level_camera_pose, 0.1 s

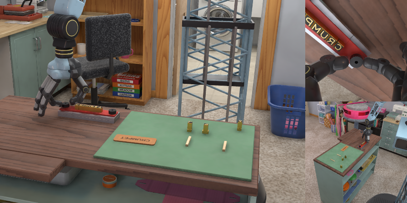R -294 523 1346, -1 100 -2, -88 -2 -48, 25, tips 0 -26 157, 30 95 176, 0 23 160, -30 95 176. Camera 1359, 1 35 94, 100 -3 0
R426631587499600498412498452025t500500500i500500500m500500500r500500500

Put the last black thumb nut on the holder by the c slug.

R427628586495600494430492429041t500493500i500519489m500509499r500518490
